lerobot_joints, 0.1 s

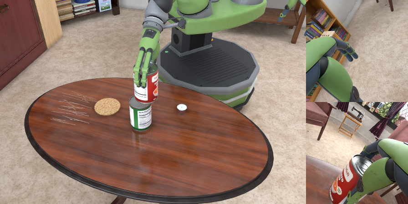R joints -18 41 -80 114 144 27 -123, 536 -700 682, 23 -26 -94, 63 -70 35, 79, tips 14 -6 146, 23 87 144, 6 88 144. L joints -46 29 -8 120 -74 34 97, 520 -35 700, 0 0 -100, -100 0 0, 118, tips 15 27 141, 23 -110 144, 6 -110 144. Torso joints 166. Camera 1178 -1036 1197, -67 37 -64, 49 87 0
{"right_j1.pos": -17.6, "right_j2.pos": 40.7, "right_j3.pos": -80.3, "right_j4.pos": 113.7, "right_j5.pos": 144.4, "right_j6.pos": 26.9, "right_j7.pos": -123.3, "right_grip.pos": 67, "right_thumb_x.pos": 14.4, "right_thumb_y.pos": -6.3, "right_thumb_z.pos": 145.5, "right_index_x.pos": 22.9, "right_index_y.pos": 87.3, "right_index_z.pos": 143.7, "right_middle_x.pos": 6.0, "right_middle_y.pos": 88.3, "right_middle_z.pos": 143.7, "left_j1.pos": -45.6, "left_j2.pos": 28.8, "left_j3.pos": -7.9, "left_j4.pos": 120.1, "left_j5.pos": -74.0, "left_j6.pos": 34.2, "left_j7.pos": 97.3, "left_grip.pos": 100, "left_thumb_x.pos": 15.1, "left_thumb_y.pos": 27.5, "left_thumb_z.pos": 140.9, "left_index_x.pos": 23.1, "left_index_y.pos": -110.2, "left_index_z.pos": 143.8, "left_middle_x.pos": 6.1, "left_middle_y.pos": -110.3, "left_middle_z.pos": 143.7, "t1.pos": 166.3}

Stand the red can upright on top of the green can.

{"right_j1.pos": -17.1, "right_j2.pos": 42.0, "right_j3.pos": -82.1, "right_j4.pos": 116.6, "right_j5.pos": 147.1, "right_j6.pos": 29.1, "right_j7.pos": -123.9, "right_grip.pos": 54, "right_thumb_x.pos": 16.5, "right_thumb_y.pos": 26.9, "right_thumb_z.pos": 149.2, "right_index_x.pos": 20.8, "right_index_y.pos": 61.5, "right_index_z.pos": 139.7, "right_middle_x.pos": 6.0, "right_middle_y.pos": 72.3, "right_middle_z.pos": 140.7, "left_j1.pos": -45.6, "left_j2.pos": 28.9, "left_j3.pos": -7.9, "left_j4.pos": 120.1, "left_j5.pos": -74.1, "left_j6.pos": 34.1, "left_j7.pos": 97.4, "left_grip.pos": 100, "left_thumb_x.pos": 15.1, "left_thumb_y.pos": 27.5, "left_thumb_z.pos": 140.9, "left_index_x.pos": 23.1, "left_index_y.pos": -110.2, "left_index_z.pos": 143.8, "left_middle_x.pos": 6.1, "left_middle_y.pos": -110.3, "left_middle_z.pos": 143.7, "t1.pos": 166.7}
